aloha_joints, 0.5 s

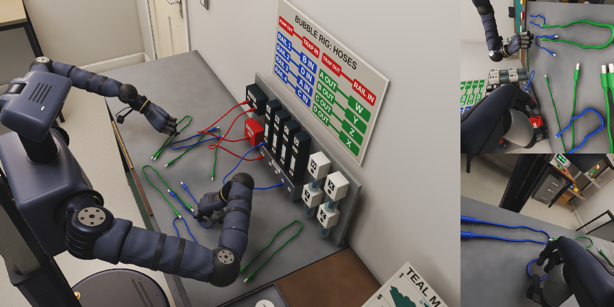R joints 71 44 -84 93 113 -86 -95, 433 -165 18, 0 0 -100, -77 64 0, 8, tips 18 31 107, 18 63 108, 6 43 74, -10 40 66, -21 39 60. L joints 93 76 -108 121 103 -21 -84, 511 219 115, 73 -10 -68, 14 99 0, 12, tips 15 -28 124, 15 -66 125, 7 -44 74, -10 -40 66, -21 -39 59. Torso joints 673. Base. Camera 48 -873 1157, 39 59 -71, 84 -55 0
[1.621, 1.327, -1.881, 2.106, 1.791, -0.371, -1.465, 0.13, 0.015, -0.028, 0.124, 0.015, -0.066, 0.125, 0.007, -0.044, 0.074, -0.010, -0.040, 0.066, -0.021, -0.039, 0.059, 1.236, 0.767, -1.464, 1.625, 1.972, -1.495, -1.652, 0.08, 0.018, 0.031, 0.107, 0.018, 0.063, 0.108, 0.006, 0.043, 0.074, -0.010, 0.040, 0.066, -0.021, 0.039, 0.060, 0.673, 0.000, 0.000, 0.000]

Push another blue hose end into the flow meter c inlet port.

[1.621, 1.324, -1.881, 2.104, 1.790, -0.372, -1.464, 0.13, 0.015, -0.028, 0.124, 0.015, -0.066, 0.125, 0.007, -0.044, 0.073, -0.010, -0.040, 0.066, -0.021, -0.039, 0.059, 1.212, 0.778, -1.499, 1.611, 1.961, -1.427, -1.657, 0.08, 0.018, 0.031, 0.107, 0.018, 0.063, 0.108, 0.006, 0.044, 0.074, -0.010, 0.040, 0.066, -0.021, 0.039, 0.059, 0.673, 0.000, 0.000, 0.000]
